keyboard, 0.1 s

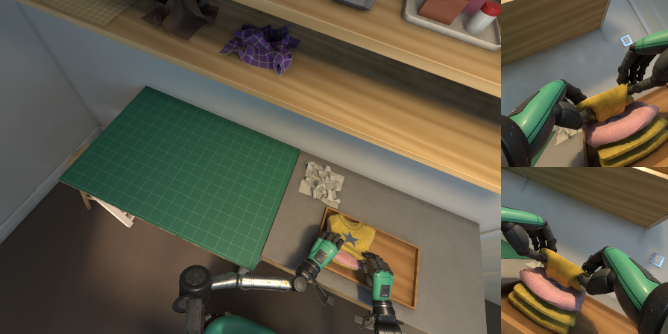R 520 892 138, -7 56 82, 13 -81 57, 1, tips 19 45 122, 20 63 126, 3 59 125, -12 54 122, -27 56 109. L 428 894 193, 65 57 51, -32 81 -50, 2, tips 17 -44 121, 21 -62 126, 4 -60 125, -13 -55 121, -28 -57 109. Base. Camera 1007, 10 87 48, 99 -12 0

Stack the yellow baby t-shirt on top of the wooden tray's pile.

R> a1 f4 s2 x1 L> a1 f4 s1 x2
